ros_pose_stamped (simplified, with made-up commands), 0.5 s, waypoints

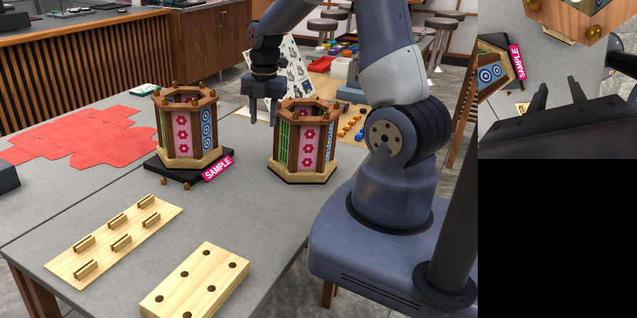R 432 -155 217, 0 0 -100, -98 -20 0, 42. Base. Camera -20 666 628, 47 -73 -49, -84 -54 -1
pose: {position: {x: 0.4320, y: -0.1547, z: 0.2170}, orientation: {x: 0.774, y: -0.633, z: -0.002, w: 0.001}}
gripper: {position: 0.0420}
base: {forward: 0.0000, left: 0.0000, turn_left: 0.000}

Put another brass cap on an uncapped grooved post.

pose: {position: {x: 0.5645, y: -0.0566, z: 0.0984}, orientation: {x: 0.806, y: -0.592, z: -0.003, w: -0.001}}
